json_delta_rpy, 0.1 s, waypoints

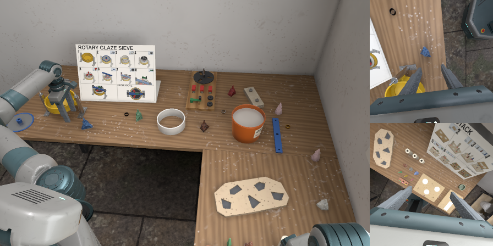R 483 -244 399, 0 0 -100, -8 -100 1, 128. L 112 856 109, 0 0 -100, -50 -86 0, 64. Base. Camera 230 -306 1096, 26 64 -72, 91 -41 -3

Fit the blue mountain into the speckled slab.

{"right": {"position": {"x": 0.6, "y": -0.4, "z": -0.9}}, "left": {"position": {"x": 66.0, "y": -23.9, "z": 20.0}, "rotation": {"roll": 0.1, "pitch": 0.2, "yaw": 0.6}, "grip": 0.55}}
